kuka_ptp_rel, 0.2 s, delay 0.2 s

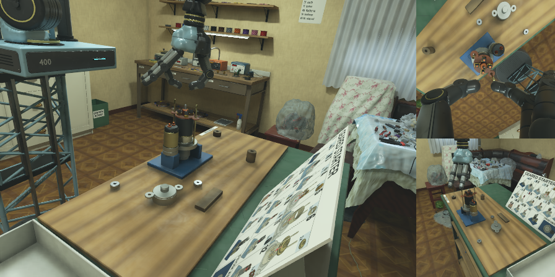R joints -30 22 -16 125 6 38 149, 539 129 265, -6 -5 -100, -75 -65 8, 20, tips 0 -23 159, 30 121 160, 0 20 162, -30 121 160. Torso joints 628. Base. Camera 913 -564 426, -35 86 -38, 91 41 10

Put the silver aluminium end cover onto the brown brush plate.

GRIP(152.3)
SET_thumb({thumb_x 0.0, thumb_y -16.6, thumb_z -2.4})
SET_index({index_x 0.0, index_y -0.1, index_z 1.0})
SET_middle({middle_x 0.0, middle_y 16.8, middle_z -2.2})
SET_ring({ring_x 0.0, ring_y 1.3, ring_z -1.2})
